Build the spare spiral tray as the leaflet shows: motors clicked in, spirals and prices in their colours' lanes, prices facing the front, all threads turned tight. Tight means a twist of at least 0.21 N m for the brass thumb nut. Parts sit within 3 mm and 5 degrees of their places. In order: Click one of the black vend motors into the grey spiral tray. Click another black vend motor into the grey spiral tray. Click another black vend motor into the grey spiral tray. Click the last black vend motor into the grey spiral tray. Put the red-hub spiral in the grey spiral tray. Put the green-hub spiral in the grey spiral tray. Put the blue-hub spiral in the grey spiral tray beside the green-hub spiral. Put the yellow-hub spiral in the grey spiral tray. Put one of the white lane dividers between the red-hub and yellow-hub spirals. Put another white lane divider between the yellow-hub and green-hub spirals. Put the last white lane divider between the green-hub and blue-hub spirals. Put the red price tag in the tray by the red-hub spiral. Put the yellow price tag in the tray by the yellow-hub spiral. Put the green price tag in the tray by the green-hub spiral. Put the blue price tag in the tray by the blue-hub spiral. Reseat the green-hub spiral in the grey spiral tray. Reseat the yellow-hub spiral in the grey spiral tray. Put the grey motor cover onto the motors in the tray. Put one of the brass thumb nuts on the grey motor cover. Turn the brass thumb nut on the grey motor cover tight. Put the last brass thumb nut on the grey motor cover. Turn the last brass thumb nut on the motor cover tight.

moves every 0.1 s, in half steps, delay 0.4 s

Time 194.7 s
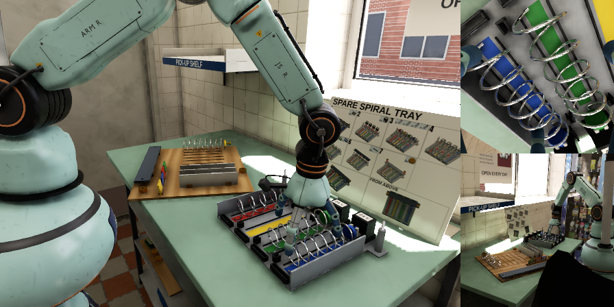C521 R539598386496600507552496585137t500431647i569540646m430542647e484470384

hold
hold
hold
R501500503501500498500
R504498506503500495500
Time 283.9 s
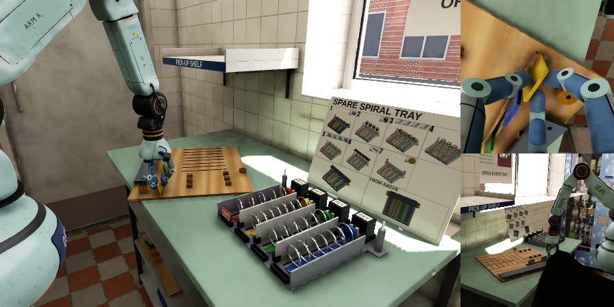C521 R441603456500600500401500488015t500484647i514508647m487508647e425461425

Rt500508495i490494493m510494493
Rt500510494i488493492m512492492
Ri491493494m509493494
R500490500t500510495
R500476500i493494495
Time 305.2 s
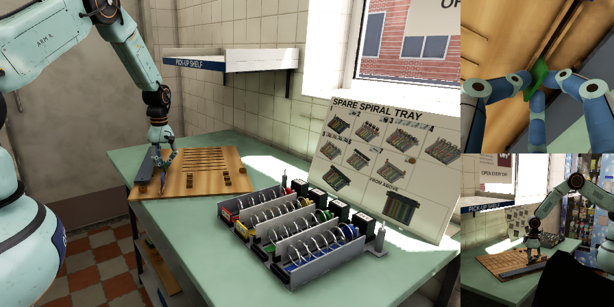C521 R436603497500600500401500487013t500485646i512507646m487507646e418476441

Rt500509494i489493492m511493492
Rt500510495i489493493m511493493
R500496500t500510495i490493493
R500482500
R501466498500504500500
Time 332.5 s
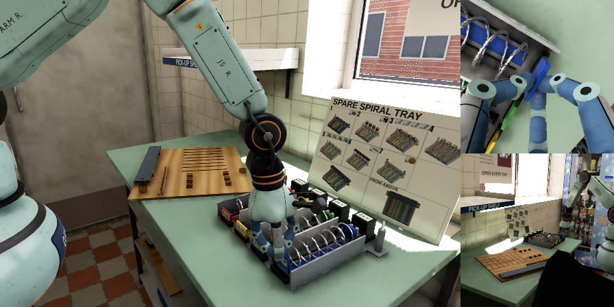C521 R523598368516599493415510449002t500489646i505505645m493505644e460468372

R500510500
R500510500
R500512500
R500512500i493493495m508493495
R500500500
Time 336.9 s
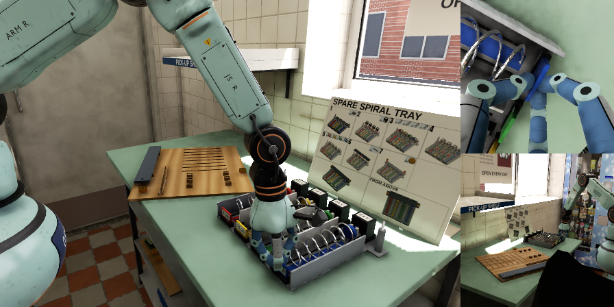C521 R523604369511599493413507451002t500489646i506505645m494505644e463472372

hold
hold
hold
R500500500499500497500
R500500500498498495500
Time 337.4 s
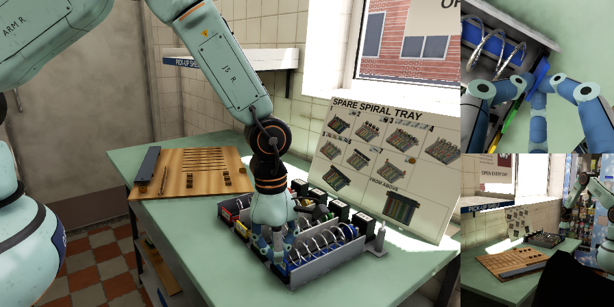C521 R523600369511599493413506451002t500489646i506505645m494505644e462470372

R498504499498498495500
R500510500
R500512500
R500512500501500498500
R500512500
R498512499
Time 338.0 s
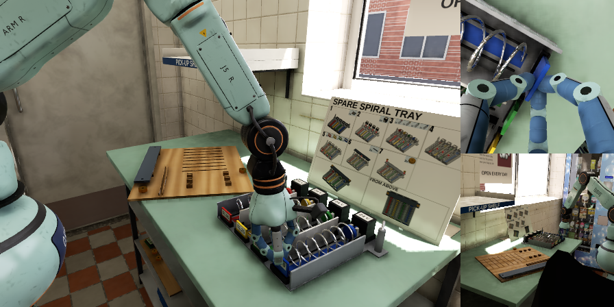C521 R523601368514599492414509450002t500489646i506505645m494505644e462470373

hold
R500502500
hold
hold
Rt500493502i493494496
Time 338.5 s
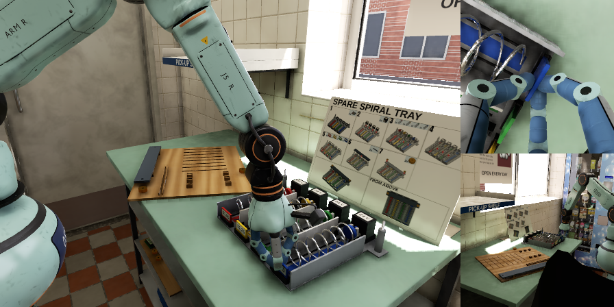C521 R523604368515599492414509450002t500489646i506505645m494505644e463472373

Rt500494501
Rt500494501
Rt500496500
Rt500499499
Rt500503498
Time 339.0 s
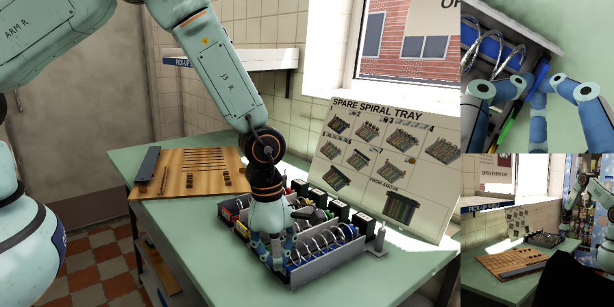C521 R523604368515599492414510450002t500488646i506504645m494505644e463472373

Rt500507498
Rt500506499
Rt500505500
Rt500505500
Rt500506499
Rt500507498
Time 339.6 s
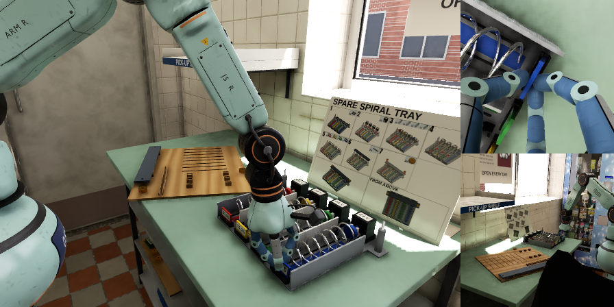C521 R523604368515599492414509450004t500482646i506501644m494501643e463472373

Rt500507497
Rt500505497
Rt500502498i504503502m496503503
Rt500500498i503503500m496503501
hold
Rt500499499i503502500m497502500
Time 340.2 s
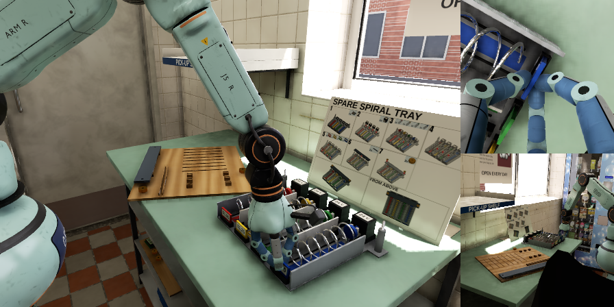C521 R523604368515599492414510450002t500485648i506502645m494503644e463472373

Ri503502500m496502500
Rt500500501i504502501m495503501
Ri505502501m495503501
Ri505503502m495503502
Ri505503501
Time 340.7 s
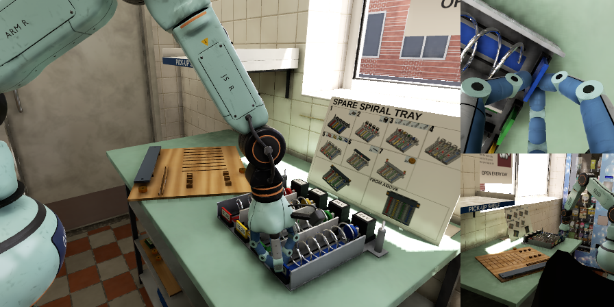C521 R523604368515599492414509450008t500485646i508505645m490506645e463472373

hold
hold
R499492502
R499484502
R499480502
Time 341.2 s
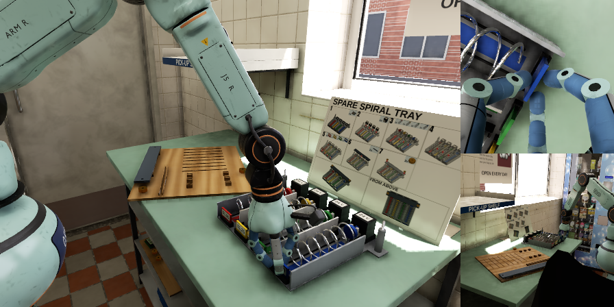C521 R523604368515599492414510450018t500485647i515509646m484509646e463472373

R499484502
R499490502
hold
hold
hold
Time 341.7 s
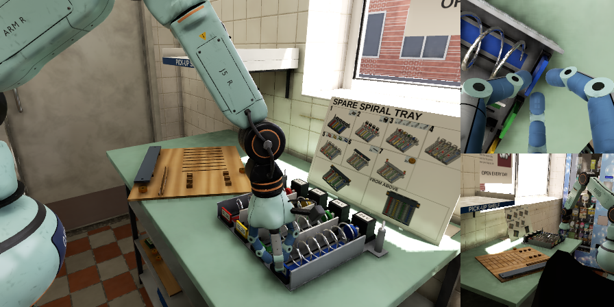C521 R523602369515599492414510450020t500485647i517510646m483510647e462470373

R500486500497496501500t500486500i509505500m491505500
R501472503497492501500t500474500i519511500m481511500
R503466508499480502500t500465500i528516500m472516500
R506468512497466505500t500462500i533519500m467519500
R508476515497454507500t500469500i529516500m472516500
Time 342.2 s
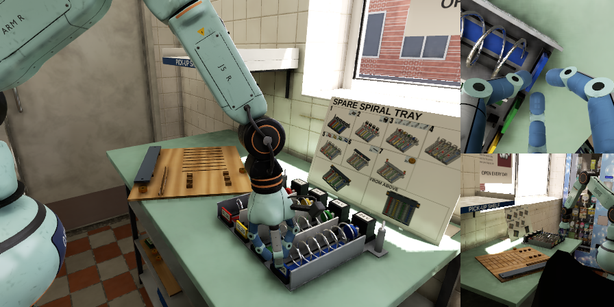C521 R523600369515599492414509450020t500485647i517510646m483510647e461469373

R507486517497444507500m481511499
R509492518497440507500i509505499
R511494519497438507500
R508496520498436508500
R508496520499434506500
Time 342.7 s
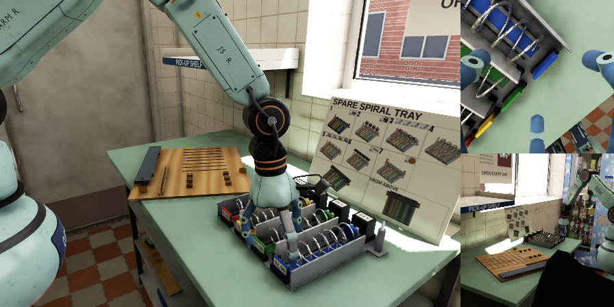C521 R524592372513599494432505427111t500435647i555531647m445531648e458465374

R510496520500436504500
R510494520500436504500
R510496520498436504500
R510496520500434504500
R508496520500436504500
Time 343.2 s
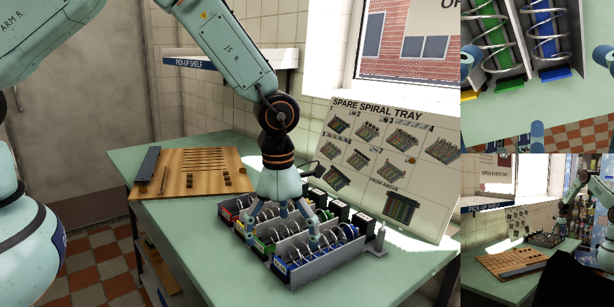C521 R526591377510600498479500402122t500431647i560534647m440535647e459466375

R508496520501436503500
R510496520502436501500
R510494520504434502500
R510494520504436502500
R510496520504436500500
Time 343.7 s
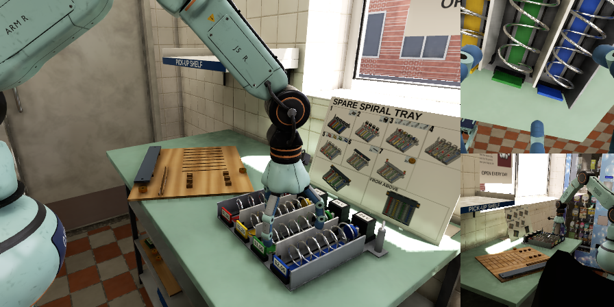C521 R529590383505600503543500410123t500431647i560534647m440535647e461469376

R508496520504436500500
R510496520504436500500
R510496520505436498500
R508496520505436498500
R508496520506436496500
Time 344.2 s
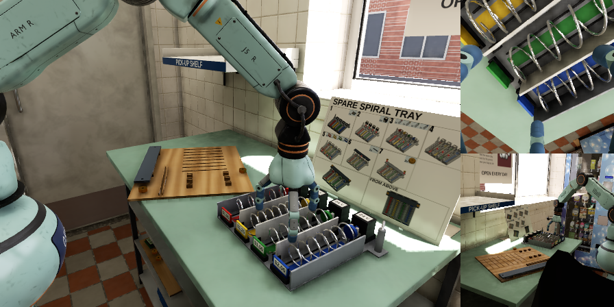C521 R531588389501600508587503451123t500431647i560534647m440535647e463472377

R511496519508436497500
R511496519508436497500
R510496520509438495500
R508494520509438495500
R508496520509438495500
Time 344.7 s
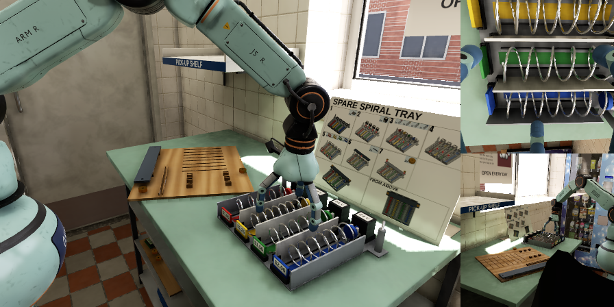C521 R534587394496599512599502510123t500431647i560534647m440535647e464475378

R508498520509440495500
R509500518508444493500
R506508516507452495500
R503518517506462496500
R500524513505476498500
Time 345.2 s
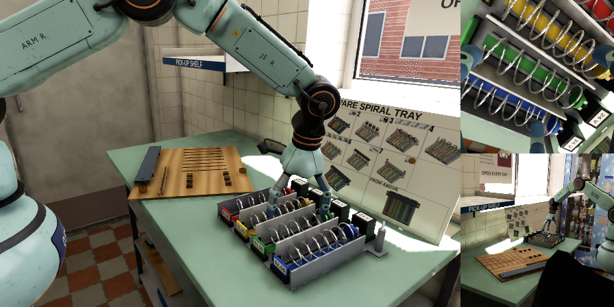C521 R536586399492598516581497559123t500431647i560534647m440535647e467480379

R500524509503488499500
R500516504
hold
hold
hold
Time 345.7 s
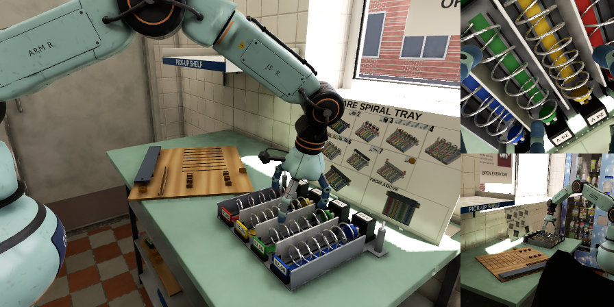C521 R537589404488598519551490585123t500431647i560534647m440535647e469485381

R500502500499500497500
R498506504495502496500
R497508505495502497500
R498510504496500498500
R499512502498500499500
R499512502498500499500
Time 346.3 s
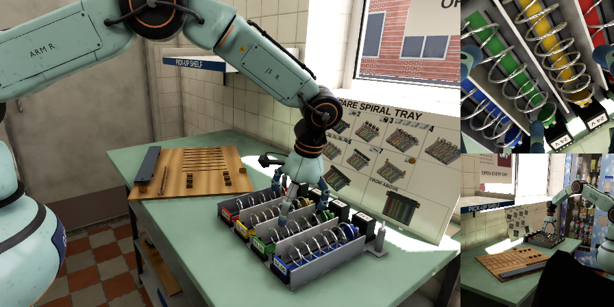C521 R537591404489598518550489586123t500431647i560534647m440535647e470486381

R498512504498500499500
R498512504
R499510502
R499510502
R499510502
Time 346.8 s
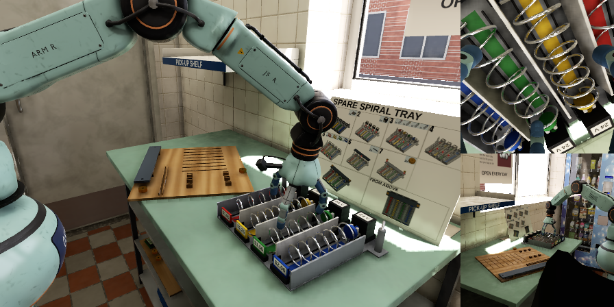C521 R537594405491598515550491586123t500431647i560534647m440535647e470486383

hold
R500502500
hold
hold
Rt500510501m510494501
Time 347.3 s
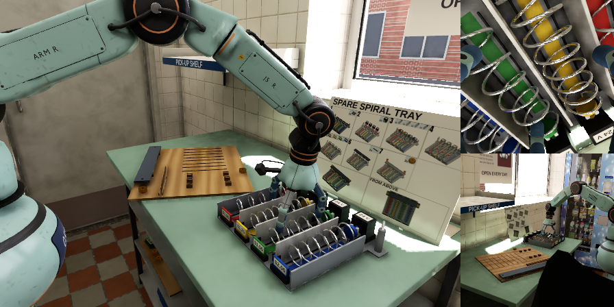C521 R536597406491598515550491586123t500431647i560534647m440535647e470488383

hold
Rt500509501
Rt500507500m508495500
Rt500507500m510494500
hold
Rm508493501
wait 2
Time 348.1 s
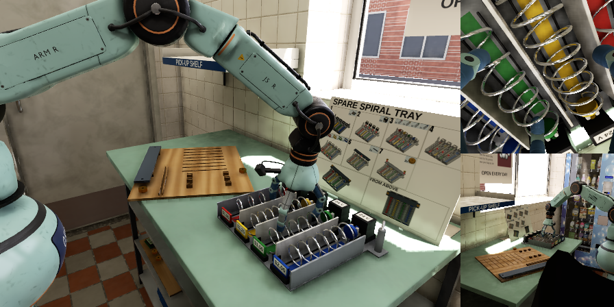C521 R536597406491598515550491586112t500439648i560534647m447531647e470488383

R500484500
R500470500
R500458496507500503500
R501456494516502508500
R504462491521502512500
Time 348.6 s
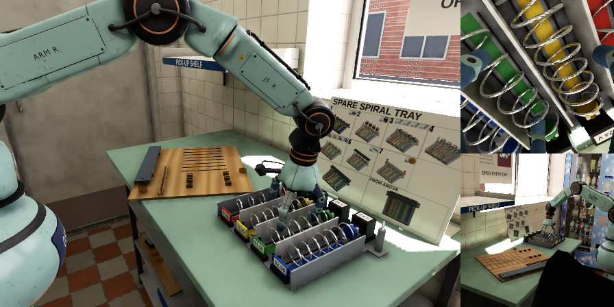C521 R536597405491598515550491586111t500439648i560534647m449532648e470488383

R505472489523500513500
R503488490523500513500
R503498490521502512500
R501510494514500507500
R500520496507500503500
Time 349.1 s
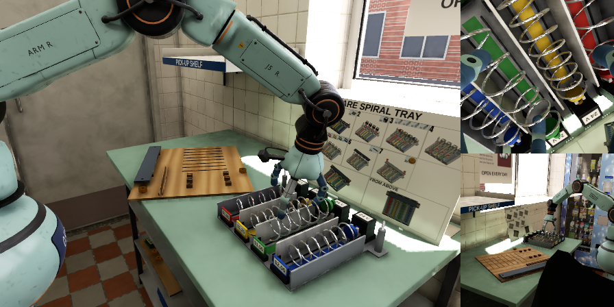C521 R536587405486596524552486584111t500439648i560534647m449532648e470485379

R500516500504500502500
hold
hold
hold
R501504498502502501500
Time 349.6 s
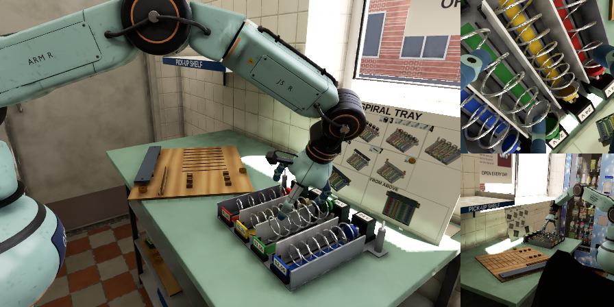C521 R537588403478590538554478582111t500439648i560534647m449532648e473492374

R501508498503504504500
R501510498505506504500
R500510500505506504500
R500506500
hold
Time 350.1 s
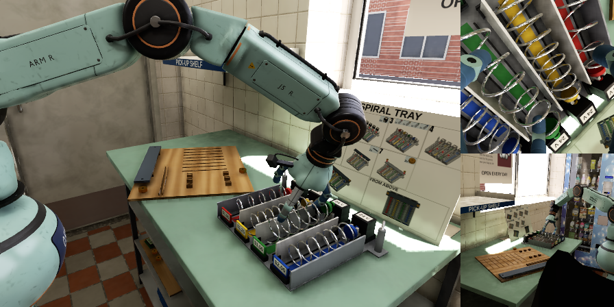C521 R537589403477589540554478581110t500439648i560534647m449532648e474494373

hold
R500500500502500501500
R501498498505500503500
R501500498507500503500
R501506498505500503500
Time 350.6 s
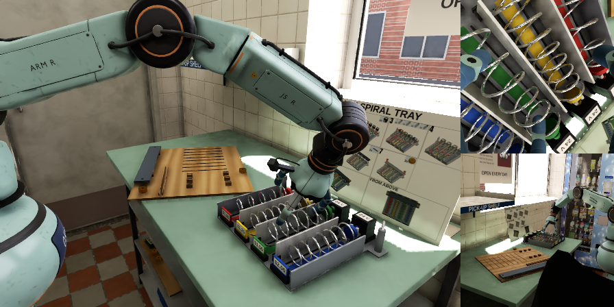C521 R537591403476587543558477579110t500439648i560534647m449532648e474496372

R503512499504498502500
R502512501
R502512501
R502510501
R502510501
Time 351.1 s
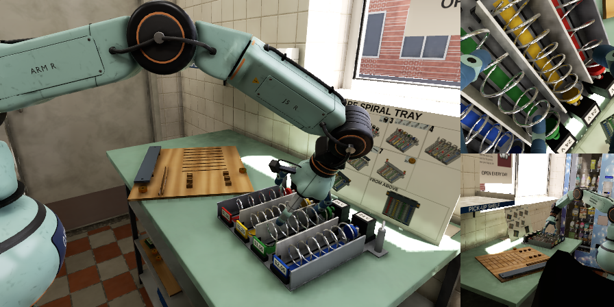C521 R537591403474585546558476578110t500439648i560534647m449532648e475499371

R500510500
R500506500
hold
hold
hold
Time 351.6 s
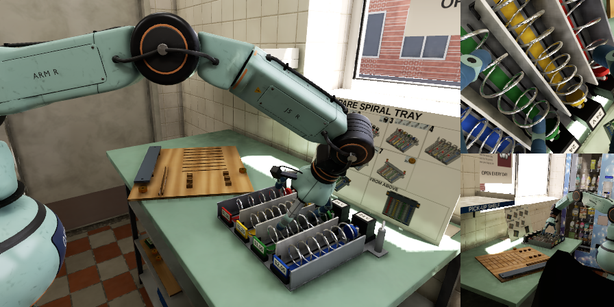C521 R537594403473585546558475578110t500439648i560534647m449532648e476503371

R500500500498500499500
R499500502496502498500
R498500504497502496500
R498500504497500496500
hold
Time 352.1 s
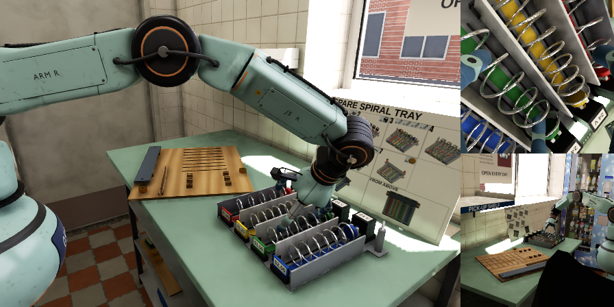C521 R537595403473585546558476578110t500440648i560534647m449532648e476503371

R500502500496500498500
R500502500
hold
hold
Rt500495500m494504500
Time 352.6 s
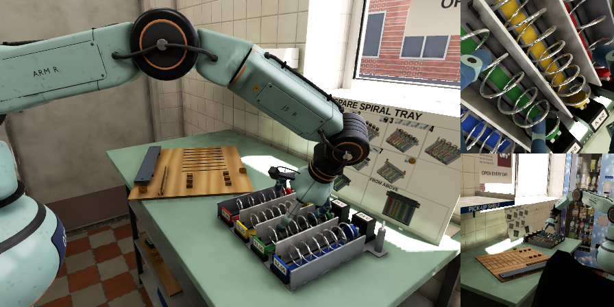C521 R537595403475586544558477578110t500440648i560534647m449532648e476501372

Rt500494500m492504499
Rt500493500m491505499
Rm493504499
Rt500499499m497500499
Rt500500499
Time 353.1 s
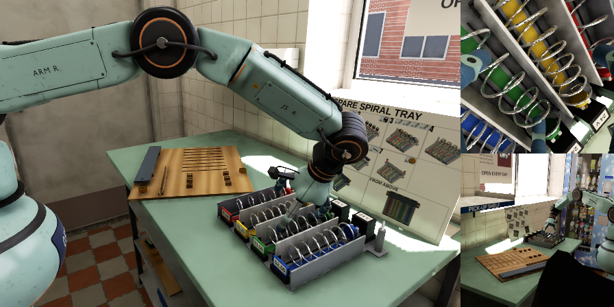C521 R537595403476587543558477578113t500438648i560534647m447533648e475500373

Rm501498500
hold
Rm500499500
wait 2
R503490495
R507478490
R508474488
R505478489
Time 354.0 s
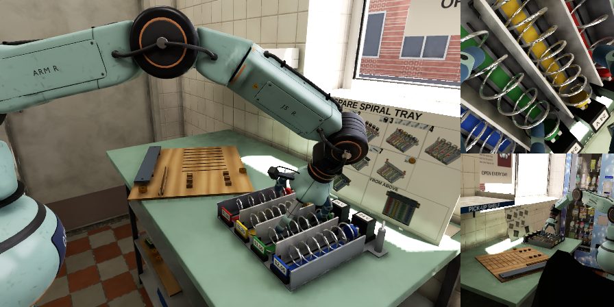C521 R537595404476587543558477578121t500433647i560534647m440535647e475500372

R503488495
R501496498
hold
hold
R500488500498500499500t500497500
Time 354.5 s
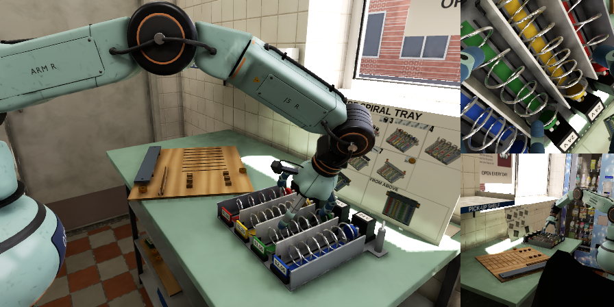C521 R538591401476587543558477578121t500433647i560534647m440535647e475499371

R499478502495498497500
R497480505488498492500
R496490509483498490500
R493496510479496488500
R495502511477496487500
R495506511479498488500
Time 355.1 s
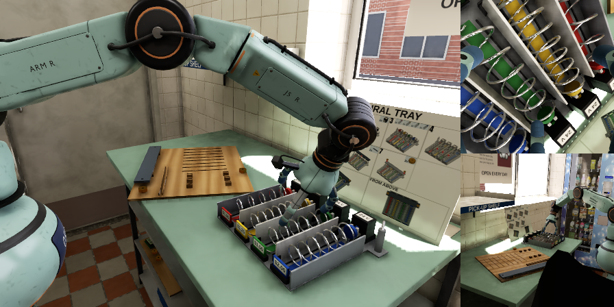C521 R539588401477588542557478579122t500431647i560534647m440535647e474496372

R496512509483498490500
R497518507487498494500
R497520507491498496500
R498514504
hold
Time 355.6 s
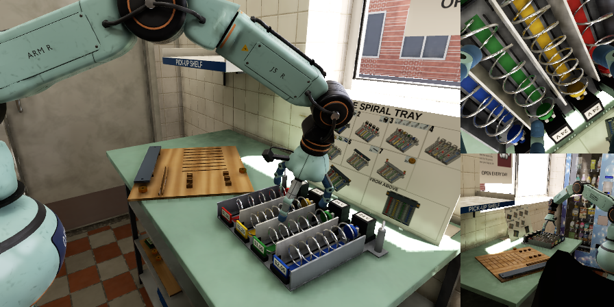C521 R537588403486596525553486584123t500430647i560534647m440535647e470486378

hold
R500500500
hold
R498504504498502499500
R497508505495502497500
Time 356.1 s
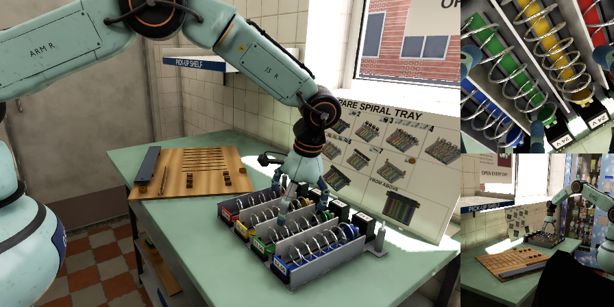C521 R537591404490598518551490585123t500430647i560534647m440535647e469486381

R498510504
R498512504498500499500
R499512502498500499500
R499512502
R498512504
R498512504
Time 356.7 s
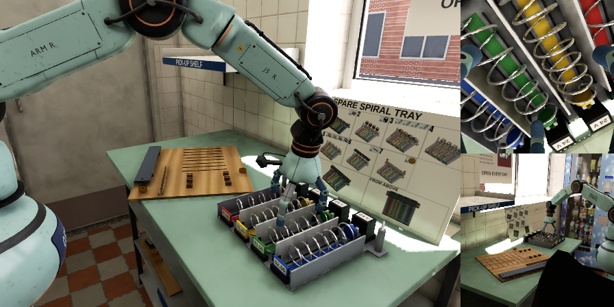C521 R537592405491598516552491585123t500430647i560534647m440535647e469485383

R499512502
R499510502
R499506502
hold
hold
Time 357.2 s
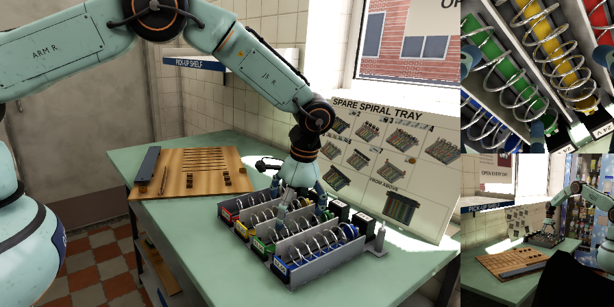C521 R536596406491599515552492585123t500430647i560534647m440535647e470487383

R501500498t500506500m505497500
Rt500511501m510494501
Rm510494501
Rt500509500m509495500
Rt500509500m510493500
Rt500511500m511492500
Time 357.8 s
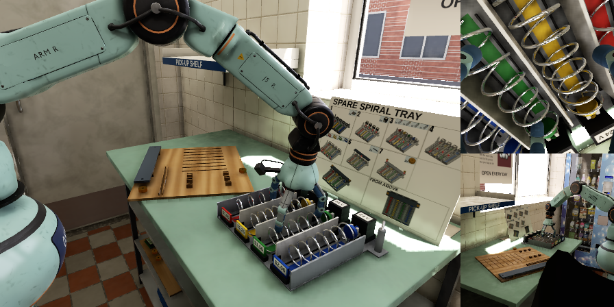C521 R536597406491599515552492585122t500430647i560534647m440535647e470488383

Rt500514500m510492501
Rt500516500
Rt500517500
Rt500518500
hold
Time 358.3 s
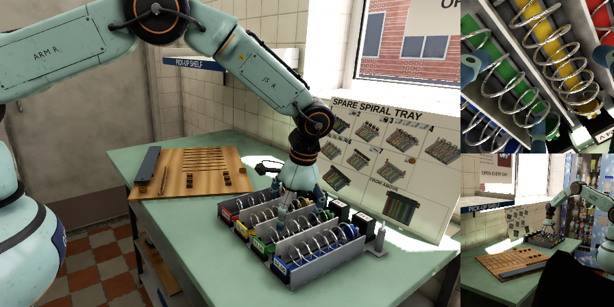C521 R536597406491598515552492585110t500440647i560534647m449532647e470488383

hold
R504490502
R503482504
R501474503
R500472500503498499500
